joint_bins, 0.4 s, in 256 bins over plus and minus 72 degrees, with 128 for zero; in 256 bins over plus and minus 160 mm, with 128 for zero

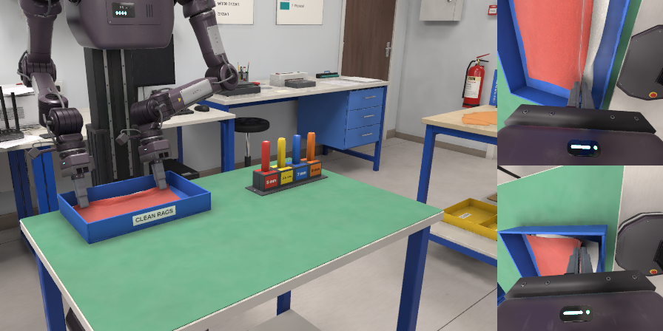R joints -36 0 8 115 -13 -58 -84, 327 -257 829, 34 0 -94, -94 -1 -34, 2. L joints 12 17 -78 96 20 -77 -31, 326 -39 829, 35 0 -94, -94 -1 -35, 3. Torso joints 869. Base. Camera 1405 -557 1264, -76 58 -31, 61 80 1

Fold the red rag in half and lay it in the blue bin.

128 128 128 128 128 128 128 50 128 128 128 128 128 128 128 48 128 128 128 128
